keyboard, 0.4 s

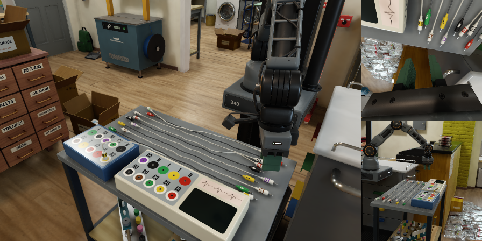R 215 387 443, 9 100 0, 19 -1 98, 29. Base. Camera 1372, 0 53 85, 100 -1 0

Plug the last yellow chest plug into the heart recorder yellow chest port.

> d1 f73 s5 k1 e14 l4
